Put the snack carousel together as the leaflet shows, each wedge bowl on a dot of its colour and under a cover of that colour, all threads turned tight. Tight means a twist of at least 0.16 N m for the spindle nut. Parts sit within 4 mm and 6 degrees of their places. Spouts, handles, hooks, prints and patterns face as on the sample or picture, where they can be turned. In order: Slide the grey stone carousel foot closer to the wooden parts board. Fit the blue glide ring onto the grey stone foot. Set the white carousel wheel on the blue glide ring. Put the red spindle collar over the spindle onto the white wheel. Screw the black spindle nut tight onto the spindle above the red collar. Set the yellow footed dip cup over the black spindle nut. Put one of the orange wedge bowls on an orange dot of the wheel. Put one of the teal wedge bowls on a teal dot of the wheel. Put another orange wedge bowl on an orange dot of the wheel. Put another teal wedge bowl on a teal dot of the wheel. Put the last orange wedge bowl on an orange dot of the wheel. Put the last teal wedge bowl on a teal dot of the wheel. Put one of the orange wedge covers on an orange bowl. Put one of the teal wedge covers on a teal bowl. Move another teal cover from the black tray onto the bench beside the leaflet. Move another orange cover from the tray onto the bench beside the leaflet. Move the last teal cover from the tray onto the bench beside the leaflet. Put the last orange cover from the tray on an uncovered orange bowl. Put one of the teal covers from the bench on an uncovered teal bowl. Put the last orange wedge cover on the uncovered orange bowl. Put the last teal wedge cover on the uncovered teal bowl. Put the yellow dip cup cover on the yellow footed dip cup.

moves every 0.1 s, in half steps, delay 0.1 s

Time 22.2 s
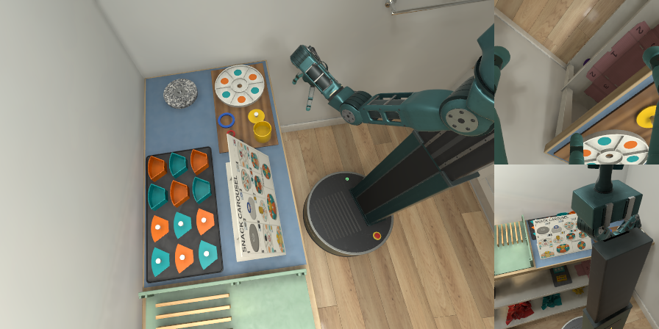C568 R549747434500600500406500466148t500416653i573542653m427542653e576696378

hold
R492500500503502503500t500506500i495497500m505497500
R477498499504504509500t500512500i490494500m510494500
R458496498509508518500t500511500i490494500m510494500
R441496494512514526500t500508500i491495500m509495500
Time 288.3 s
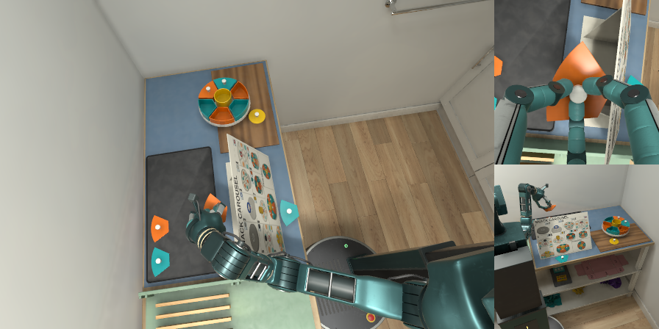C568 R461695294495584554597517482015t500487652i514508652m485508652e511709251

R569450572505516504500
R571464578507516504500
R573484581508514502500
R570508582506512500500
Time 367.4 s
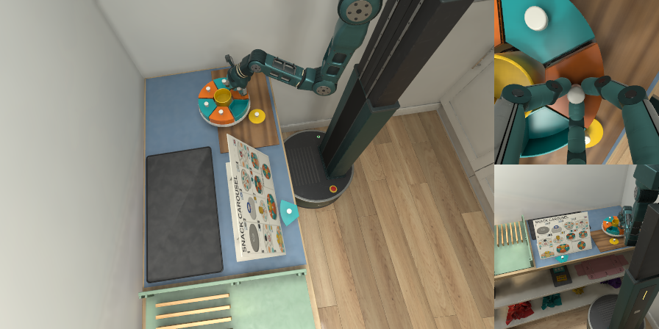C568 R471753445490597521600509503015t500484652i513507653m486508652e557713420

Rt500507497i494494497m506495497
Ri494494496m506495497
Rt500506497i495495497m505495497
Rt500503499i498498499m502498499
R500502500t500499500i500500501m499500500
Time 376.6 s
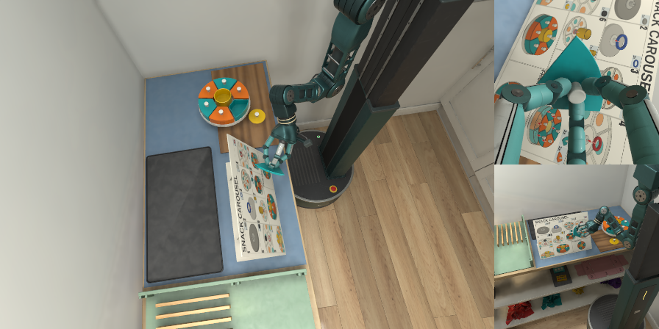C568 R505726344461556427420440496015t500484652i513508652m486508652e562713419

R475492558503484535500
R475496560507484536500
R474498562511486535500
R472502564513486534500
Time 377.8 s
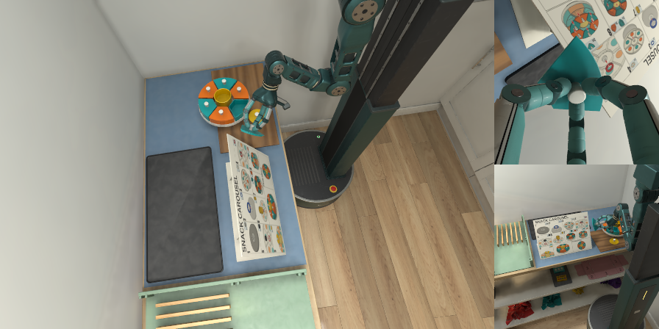C568 R487728383456553427480415451015t500484652i513508652m486508652e567713419

R470522553533482507500
R473524551534482503500
R475524550535482501500i491493495m509493496
R477524548533480499500i491493495m509493496
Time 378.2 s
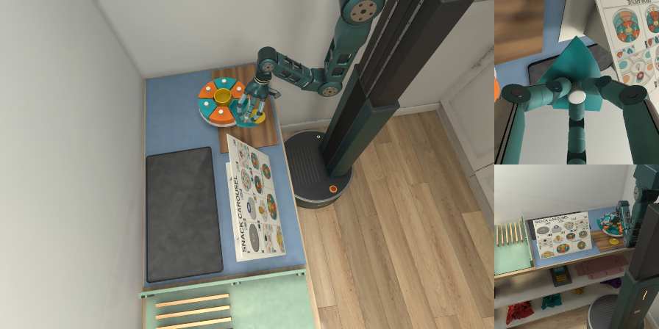C568 R481733395462567436492429430015t500484652i513508652m486508652e559713419

R477524548534480495500i491493495m509493495
R479522549532482493500i491493495m509493495
R480522545531482490500i491493495m509493495
R483522543532482486500i491493495m509493495
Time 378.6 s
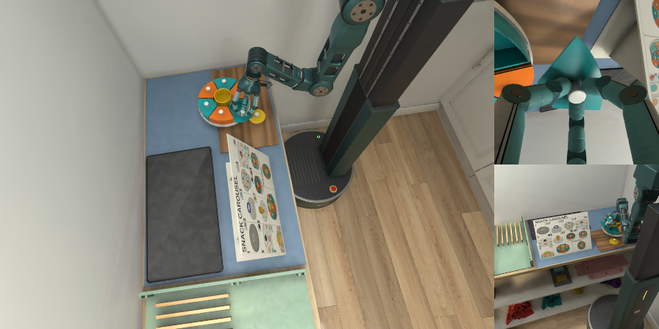C568 R477738406473582449502447415015t500484652i513508652m486508652e551713419

R485520542530480484500i491493495m509493495
R487518542528482482500i491493495m509493495
R487518540529484480500i491493495m509493495
R488518538527484477500i491493495m509493495
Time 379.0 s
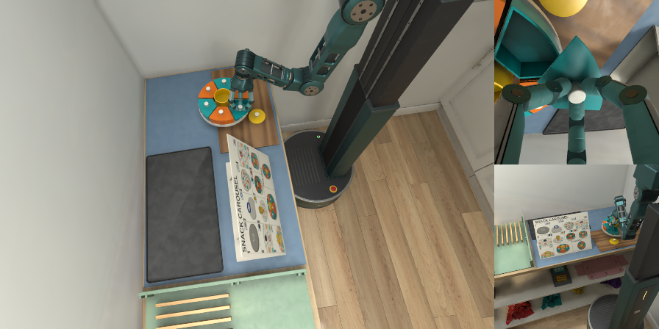C568 R474743415489593465509466407015t500484652i513508652m486508652e542711419

R488520536525486477500i491493495m509493495
R490520529518490481500i491493495m509493495
R492520519511494488500i491493495m509493495
R496512509505498495500i491493495m509493495
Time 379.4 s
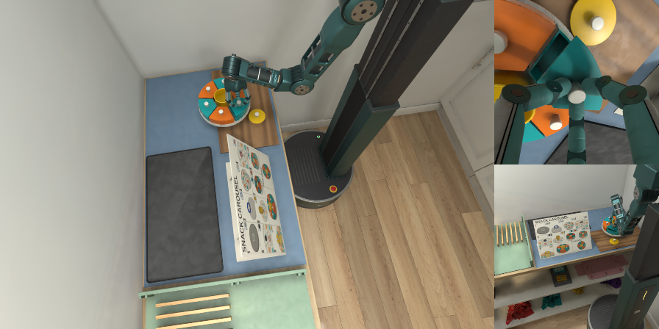C568 R472747423507598481514480403015t500484652i513508652m486508652e533708418

Ri491493495m509493495
R500500500502500500500i491493495m509493495
Ri491493495m509493495
Ri491493495m509493495
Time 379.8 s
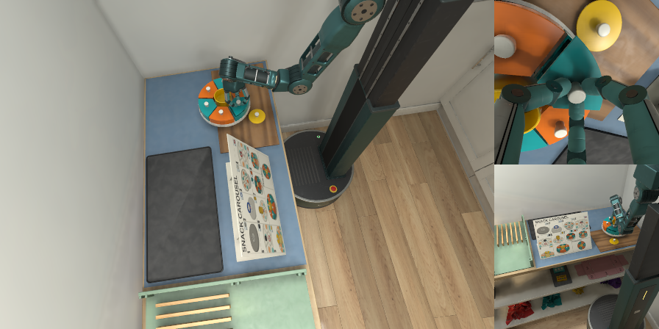C568 R472749425510598484515482403015t500484652i513508652m486508652e532708418

R498504500498500502500i491493495m509493495
R496510501496502501500i491493495m509493495
R498514502496502499500i491493495m509493495
R498512502496502499500i491493495m509493495
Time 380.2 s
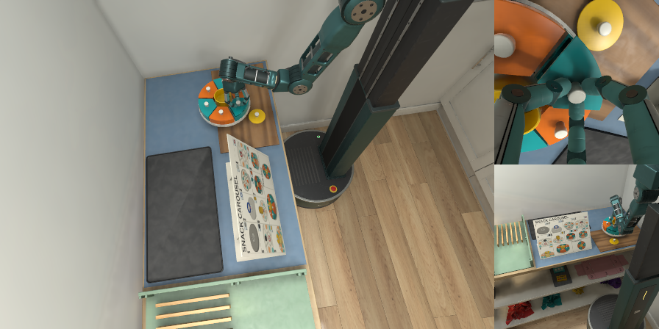C568 R471750424509598483515481403015t500484652i513508652m486508652e532708419

R495508503i491493495m509493495
R491504506i491493495m509493495
R493504505502500502500i491493495m509493494
R498504502503500505500i491493495m509492494
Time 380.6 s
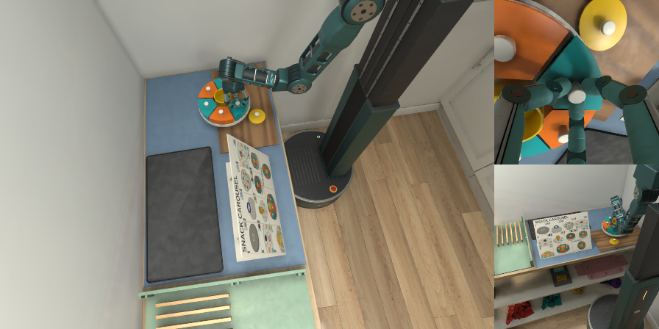C568 R470752425510598481514479403015t500484652i513508652m486508652e531708419

R505506497506500509500i491493495m509493495
R505506495508500512500i491493495m508493495
R505506497506500509500i491493495m508493495
Ri491493495m509492495
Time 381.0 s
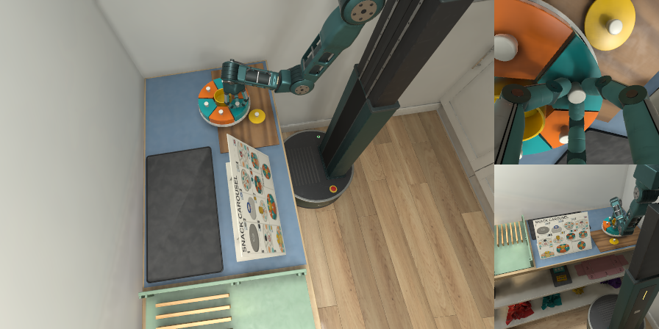C568 R470753425504599484515484402015t500484652i513508652m486508652e534709418

Ri491493495m509492495
Ri491493495m509492495
Ri492494496m508493495
Rt500503499i496497498m504497498
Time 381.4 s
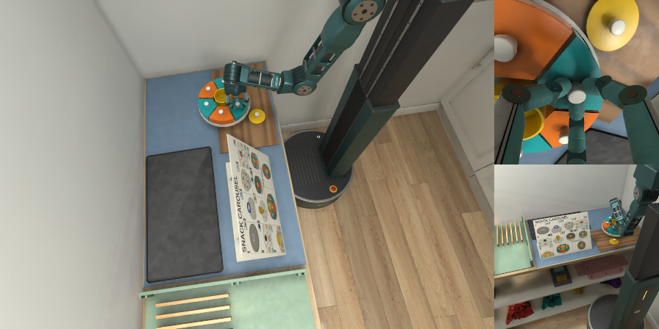C568 R470754425502599486515485402015t500484652i513508652m486508652e536709418

R502502498t500499500i501500500m499500500
hold
R500504500t500498500i501501500m499501500
R500502500t500497500i502501500m498501500
R500498500t500495501i503502500m497502500
